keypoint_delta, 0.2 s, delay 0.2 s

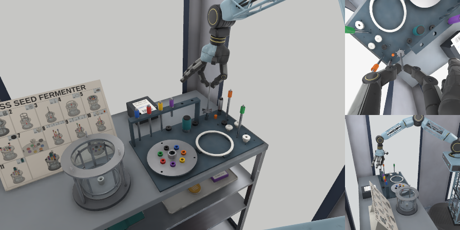R 160 483 922, -7 100 1, -96 -7 26, 2, tips 0 -14 176, 30 117 164, 0 12 178, -30 118 162. Camera 690, -1 58 82, 100 1 0

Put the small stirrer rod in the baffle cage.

R500469500496500501504500499t500509496i500487508m500487494r500487509
